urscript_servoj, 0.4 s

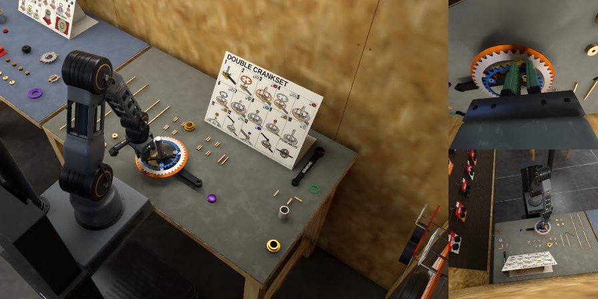R joints -14 19 144 0 17 -159, 324 66 74, 0 0 -100, 12 99 0, 14. Torso joints 584. Base. Camera -278 -723 1273, 51 36 -78, 58 -82 0
servoj([-0.2425, 0.3324, 2.5045, 0.0028, 0.3002, -2.7767])
rq_move(218)
set_torso([0.584])
set_base([0.000, 0.000, 0.0000])

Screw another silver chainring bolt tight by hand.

servoj([-0.2333, 0.3296, 2.5081, 0.0065, 0.2999, -2.9640])
set_base([0.000, 0.000, 0.0001])
